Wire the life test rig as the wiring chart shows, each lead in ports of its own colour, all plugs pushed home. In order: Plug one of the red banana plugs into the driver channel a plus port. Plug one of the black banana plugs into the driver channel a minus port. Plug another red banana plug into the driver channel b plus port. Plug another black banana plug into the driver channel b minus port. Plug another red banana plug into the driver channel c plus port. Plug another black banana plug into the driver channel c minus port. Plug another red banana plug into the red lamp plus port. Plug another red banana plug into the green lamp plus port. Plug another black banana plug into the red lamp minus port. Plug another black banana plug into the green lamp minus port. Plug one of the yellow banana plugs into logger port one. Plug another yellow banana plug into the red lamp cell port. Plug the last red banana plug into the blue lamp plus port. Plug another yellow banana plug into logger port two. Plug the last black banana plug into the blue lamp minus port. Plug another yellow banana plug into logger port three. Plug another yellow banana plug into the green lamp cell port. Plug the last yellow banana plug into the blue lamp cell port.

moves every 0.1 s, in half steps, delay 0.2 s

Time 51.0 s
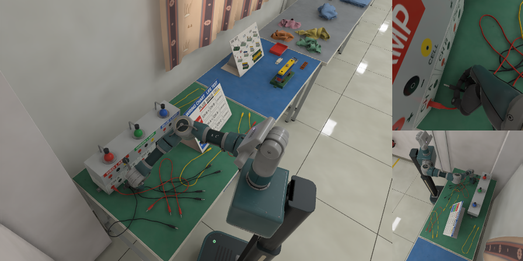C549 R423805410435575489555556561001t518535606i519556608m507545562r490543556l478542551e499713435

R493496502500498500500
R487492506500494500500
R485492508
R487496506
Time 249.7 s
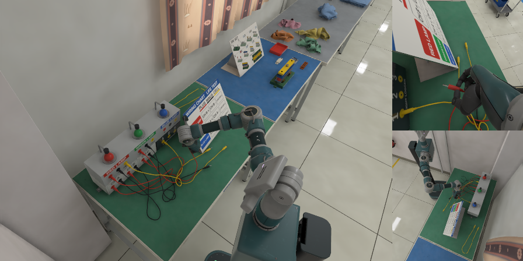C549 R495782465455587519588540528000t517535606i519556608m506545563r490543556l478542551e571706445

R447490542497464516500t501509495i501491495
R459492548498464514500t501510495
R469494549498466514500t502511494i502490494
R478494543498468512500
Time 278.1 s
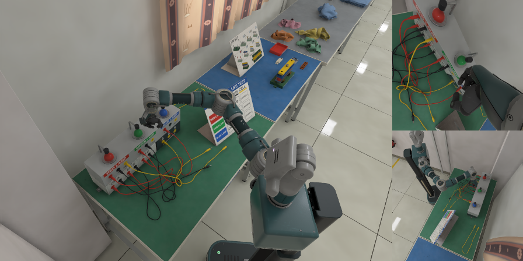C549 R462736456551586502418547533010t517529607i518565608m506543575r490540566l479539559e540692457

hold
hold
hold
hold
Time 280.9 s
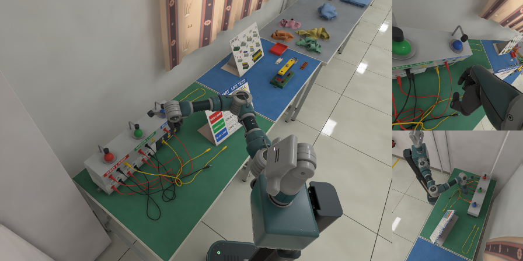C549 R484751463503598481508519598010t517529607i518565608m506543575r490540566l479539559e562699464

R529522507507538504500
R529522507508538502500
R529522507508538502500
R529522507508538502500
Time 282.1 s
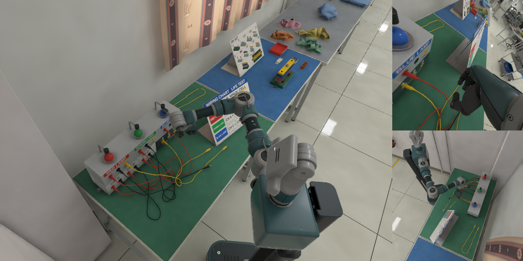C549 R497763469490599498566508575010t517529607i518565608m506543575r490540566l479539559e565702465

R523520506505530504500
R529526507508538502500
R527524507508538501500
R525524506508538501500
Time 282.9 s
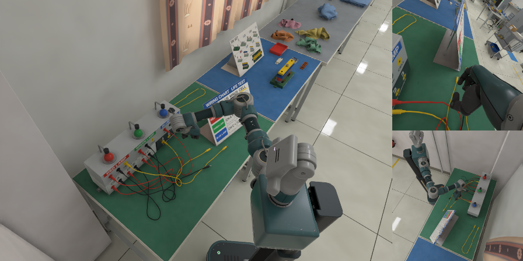C549 R505771472489599511590505544010t517529607i518565608m506543575r490540566l479539559e565702465

R523526506508538501500
R525526506510538501500
R525526506509538499500
R523526506509538499500
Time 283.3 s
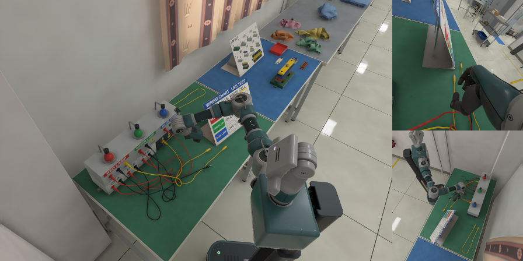C549 R510777474493598519598504519010t517529607i518565608m506543575r490540566l479539559e564703464

R522526505509536499500
R523528506509536499500
R523530506509538499500
R523530506509538497500
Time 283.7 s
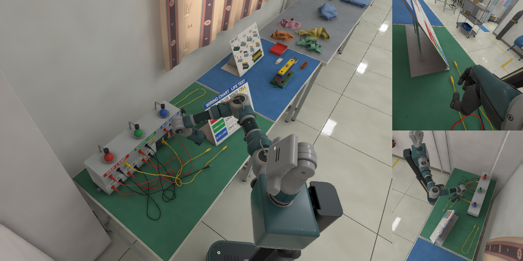C549 R515784476501596528599502489010t517529607i518565608m506543575r490540566l479539559e562705464

R522528505509536497500
R520528504508536496500
R520530504508538496500e482506496
R522532505508538496500
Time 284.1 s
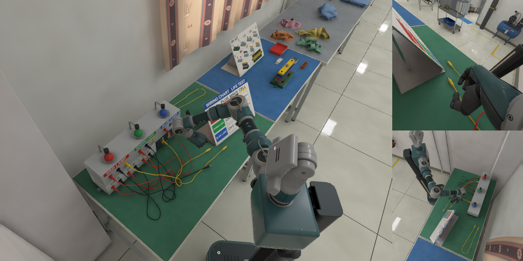C549 R519789478510594533594502466010t517529607i518565608m506543575r491540566l479539559e560707463

R520530504508536496500
R522530503506536494500
R518532502506536494500
R516528501504532493500
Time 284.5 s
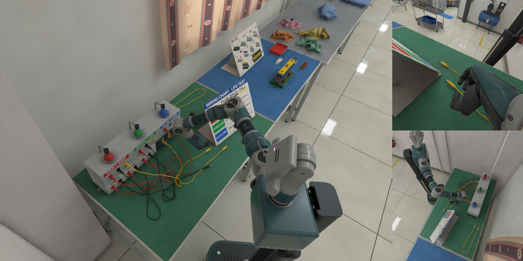C549 R524797479524591533580501440010t517529607i518565608m506543575r490540566l479539559e556710463

R515522501504526495500
R511516499501520496500
R508510501501514498500
R504506499
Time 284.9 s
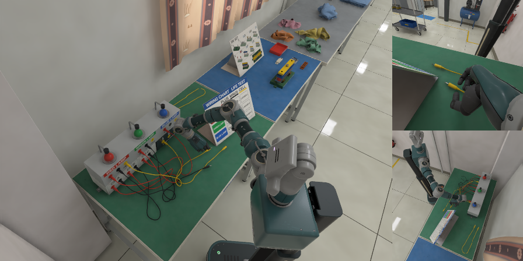C549 R527802480533589531568500426010t517529607i518565608m506543575r490540566l479539559e553713461

hold
R501498496
hold
R503498497
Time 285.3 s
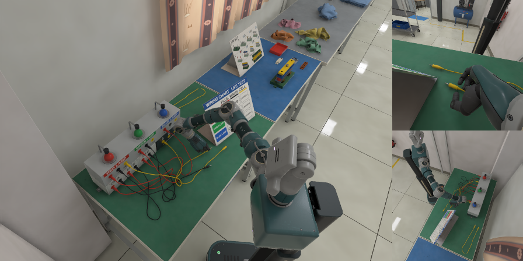C549 R527803480535589529564500423010t517529607i518565608m506543575r490540566l479539559e553714461

R510504495500502500500
R518510491500504500500
R520516490502506501500
R521520488502506501500
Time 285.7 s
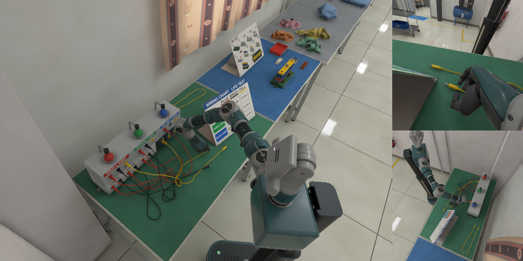C549 R529804479535589528563500423010t517529607i518565608m506543575r490540566l479539559e554714461

R518526489
R515528492500502500500
R508526494500502500500
R503520497
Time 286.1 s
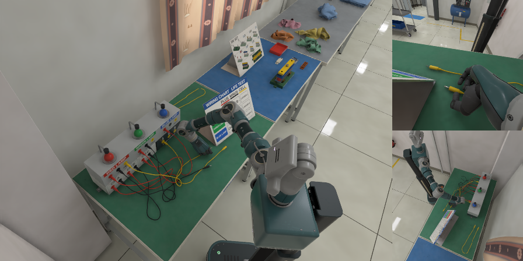C549 R532810477536589528561500421010t517529607i518565608m506543575r490540566l479539559e554715461

R503516497
R503510499
hold
Rt499505501i500496501
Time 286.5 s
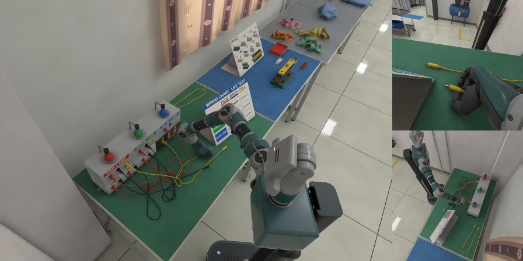C549 R532812477536589528560501420010t518529606i518565607m506543575r491540566l479539559e553717460

R503506499
hold
Rt499502500i500496500
Ri500496500
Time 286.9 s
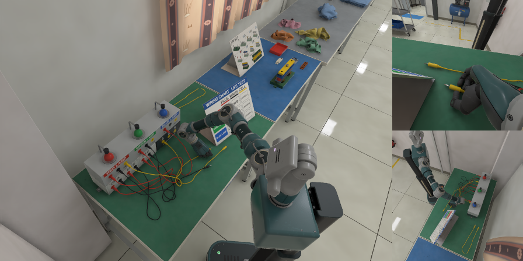C549 R532812477536589528560501420004t518533606i518561607m506543575r491540566l479539559e553717460

Rt499502500i500496501
Rt499503500i500496501
Rt499500500i500500501
Rt500504498i501497498m500500497r500500498l500500499
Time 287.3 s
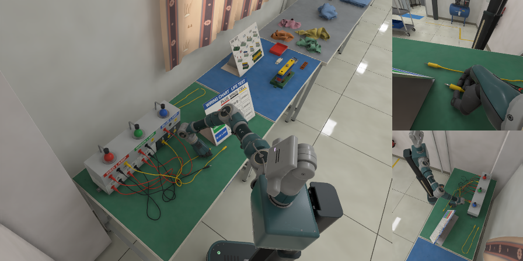C549 R532812477536589528560500420001t518534606i518558607m506543575r491540566l479539559e553717460

Rt500508496i501493496r500500497l500500497
R503502499t500509496i501492496m500500497
R503496497t500509497i501492497m500500497r500500497l501500497
R501488496t500509496m500500497r500500497
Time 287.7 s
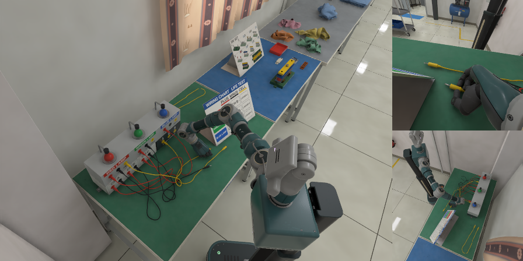C549 R532813477536589528560500420000t519535605i519557606m506544572r491540564l479539557e553717460

R501480496t501510496i502491496m500500497l501501498
R499472496t500506497i501494497m500500497r499500497l500500498
R499466496t500503499i500496499m500500497l500500498
R499472496m500500497r500501497l500500498
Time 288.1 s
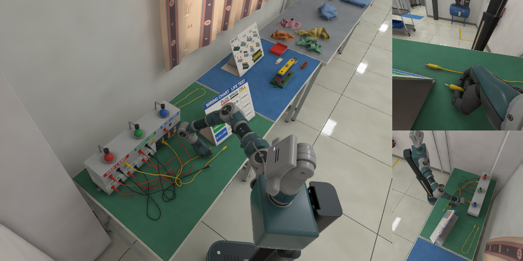C549 R532810477536589528561500420000t518536606i519557607m507544568r490540560l479540554e555715461

R501484498t501504498i501496498m500500497l500501498
Rr500501498
hold
Rm500501499r499501499l500501499
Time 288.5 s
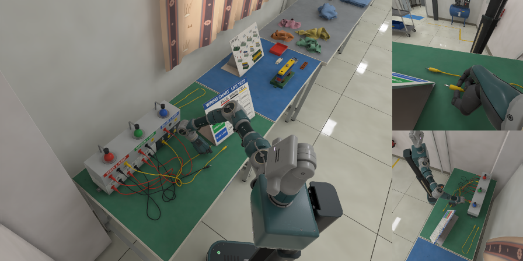C549 R532806477536589528561500420000t518535606i519557607m507544564r490541557l479540552e556714462

hold
hold
Rr500502499l500501500
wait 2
R503492499501492503500
R501484498503482505500
R501476498503474509500
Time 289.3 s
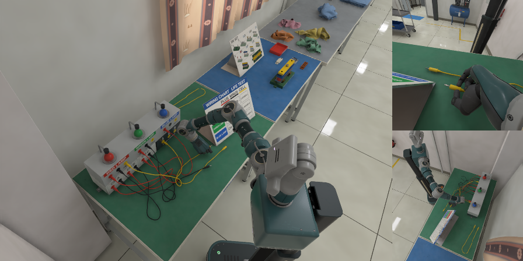C549 R532805477534589530563501423001t518535606i519557607m507545563r490543556l478542551e556713462

R498474499505468512500
R497474501504464514500
R495476503504464514500
R492478504504464514500
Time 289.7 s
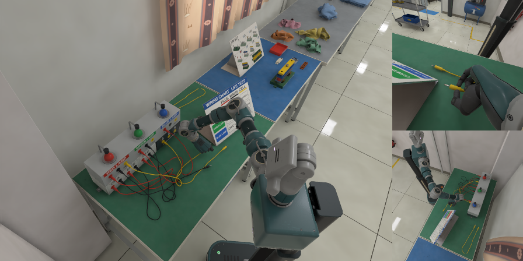C549 R531800478519591538579509440001t518535606i519557607m507545563r490543556l478542551e563709464

R491480503504464514500
R489480503501464515500
R489482503501464515500
R486484504503464516500
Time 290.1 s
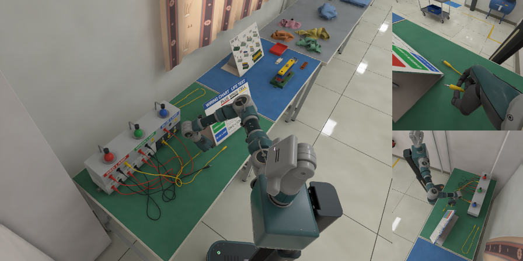C549 R527797479499591542591519462001t518535606i519557607m507545563r490543556l478542551e570706465

R485484506503464516500
R481486506503466516500
R481488506503466516500
R479488508501464515500
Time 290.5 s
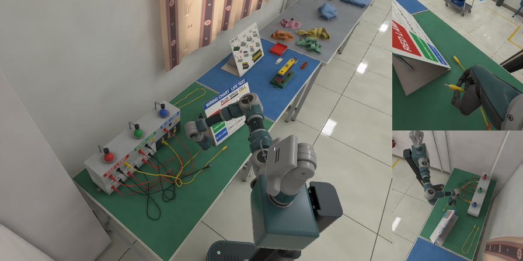C549 R524794481481589541594528483001t518535606i519557607m507545563r490543556l478542551e576703465

R477490507501464515500
R474492508501464515500
R472496508501464515500
R470498509499464515500
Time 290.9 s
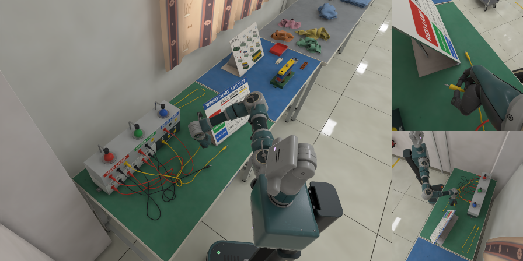C549 R518793483462586535592538508001t518535606i519557607m507545563r490543556l478542551e581701465

R465500510499464515500
R460504512500464513500
R458508514500464513500t501505498i500495498
R452512512499462510500t501504498i500496498
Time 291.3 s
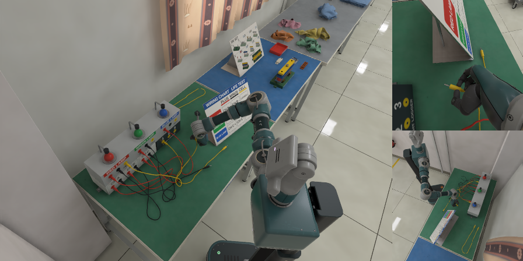C549 R508793485445581520582547533001t518535606i519557607m507545563r490543556l478542551e583701465

R448518512497462510500t501505498i501495498
R439524512498462508500t501507497i501494497
R435530513498464508500i501493496
R436532509496468505500t501509496
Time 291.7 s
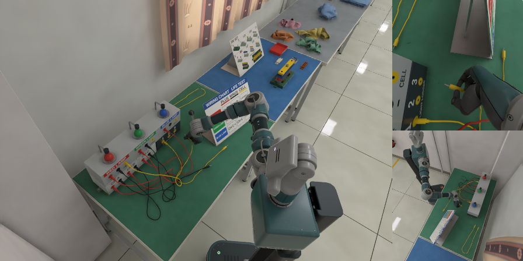C549 R496798488437578503567553553000t519535606i519557607m507545563r490543556l478542551e579702465

R444530505496474505500t501510495i502491495
R456524500497482503500e456510498
R469518498499488504500t501511495i502490495
R484506499
